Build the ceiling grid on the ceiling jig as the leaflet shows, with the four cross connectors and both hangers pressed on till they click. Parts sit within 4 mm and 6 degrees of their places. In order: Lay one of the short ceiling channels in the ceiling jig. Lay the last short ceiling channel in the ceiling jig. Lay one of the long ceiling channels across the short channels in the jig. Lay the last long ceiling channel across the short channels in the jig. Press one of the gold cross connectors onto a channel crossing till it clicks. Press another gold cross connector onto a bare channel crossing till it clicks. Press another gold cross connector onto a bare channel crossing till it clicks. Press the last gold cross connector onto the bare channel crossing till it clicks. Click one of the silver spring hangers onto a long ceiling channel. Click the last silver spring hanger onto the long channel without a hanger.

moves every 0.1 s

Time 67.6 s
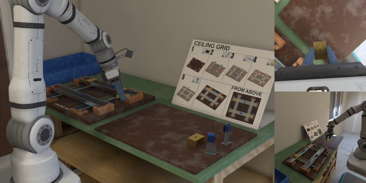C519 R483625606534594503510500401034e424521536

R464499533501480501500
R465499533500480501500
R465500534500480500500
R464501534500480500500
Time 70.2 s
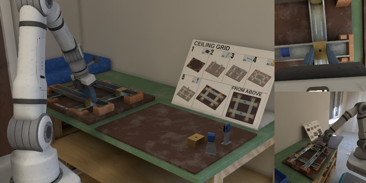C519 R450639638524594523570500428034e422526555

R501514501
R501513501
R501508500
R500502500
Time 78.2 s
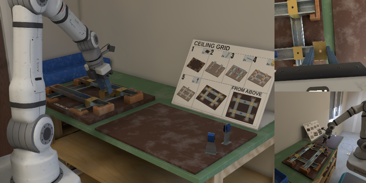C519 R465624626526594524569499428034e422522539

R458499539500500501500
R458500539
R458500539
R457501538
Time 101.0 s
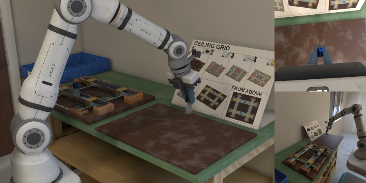C519 R545623587527593524569498428014e453529538

R462495542
R462495542
R462496543
R462496543
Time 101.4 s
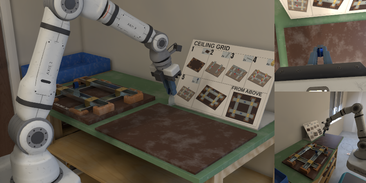C519 R530621605527593524569499428014e446527542

R462497543
R462497543
R462497543
R462498543
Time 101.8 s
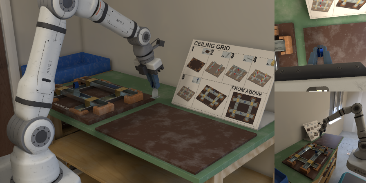C519 R515620623527593524569499428014e441527548

R462498542
R462499543
R462499543
R462499543
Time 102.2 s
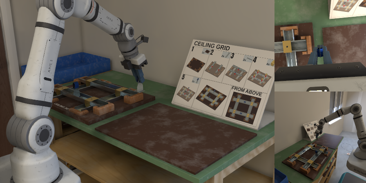C519 R500620641527593525569499428014e438528555

R462499543
R462500543
R462501543
R462501543
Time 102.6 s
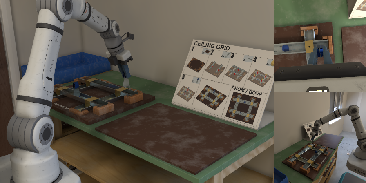C519 R485619660527593525569499428014e435532565

R463501543
R463502542
R463504542
R465505539
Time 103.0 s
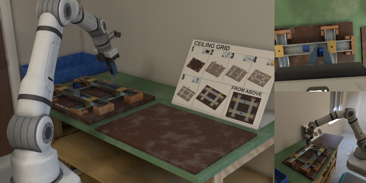C519 R471621678527593525569499428014e431538577

R469506535501500500500
R477505526
R484504517
R492503509
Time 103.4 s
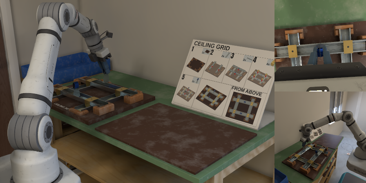C519 R462623688527593525569500428014e428543585

hold
R500500500
hold
hold
hold
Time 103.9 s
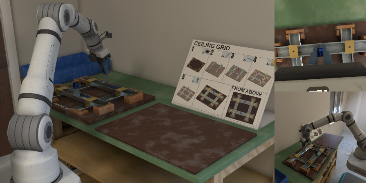C519 R462623688527593526569500428014e428544586

R500505499
R500510499
R500513499
R500513500
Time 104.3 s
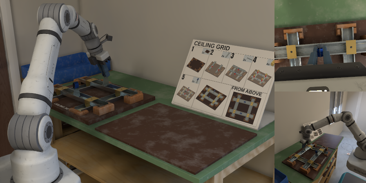C519 R462627688527593526569500428014e428544586

R500513500
R500513500
R500513500
R501513500
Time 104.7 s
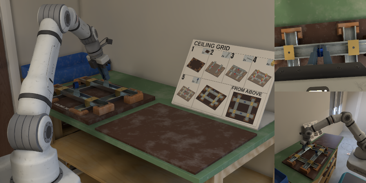C519 R462630688527592527569500428014e429545587

R501514501
R501512501
R500508500
R500503500
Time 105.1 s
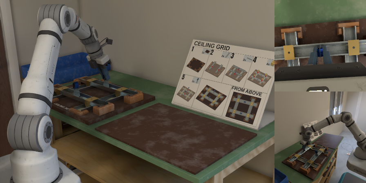C519 R462630688527593526569500428014e429545588

R500499500
R500496500
R500495499
hold
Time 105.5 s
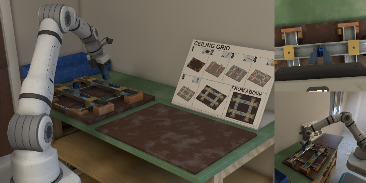C519 R462629688527593526569500428014e429545587

hold
hold
R500501500500500500538
R500502500500500500540
R500502500500500500540
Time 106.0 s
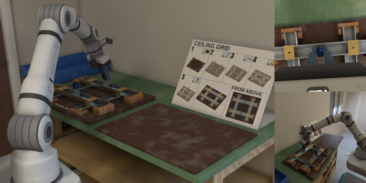C519 R462630688527593526569500428025e429545587

R500501500500500499540
hold
R499500500500500500500
hold
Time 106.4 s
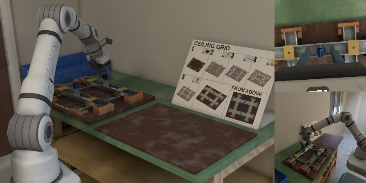C519 R462630688527593526569500428060e428545588

hold
hold
R500498499
R500487499
R500473499500500500540
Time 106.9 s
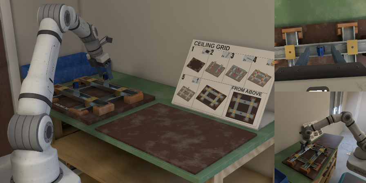C519 R462627688527593526569500428060e428545587

R499457496
R497450490
R493452476
R490461463
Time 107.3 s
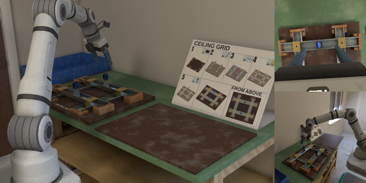C519 R460608681527593526569500428088e427538579

R487473453
R485482448
R484490445
R485493443
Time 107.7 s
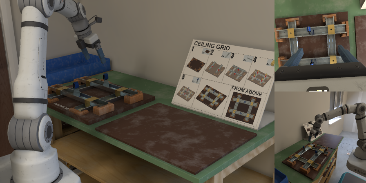C519 R453601660527593526569500428100e422527559

R485496443
R484497443
R484498444
R485498444
